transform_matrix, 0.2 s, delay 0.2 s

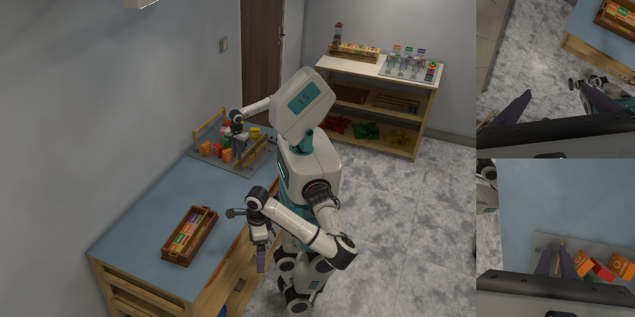R 275 -485 123, 1 0 -100, 78 -62 0, 20. L 330 400 376, 0 0 -100, 0 -100 0, 128. Base. Camera 498 1281 1481, -10 -79 -61, -99 15 -2
right matrix: 0.623 0.782 0.009 0.275 0.782 -0.623 0.003 -0.485 0.008 0.005 -1.000 0.123; gripper: 0.020
left matrix: 1.000 0.001 0.000 0.330 0.001 -1.000 -0.001 0.400 0.000 0.001 -1.000 0.376; gripper: 0.128
base: 0.000 0.000 0.000

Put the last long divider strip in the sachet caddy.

right matrix: 0.642 0.767 0.001 0.197 0.767 -0.642 -0.005 -0.554 -0.003 0.004 -1.000 0.114
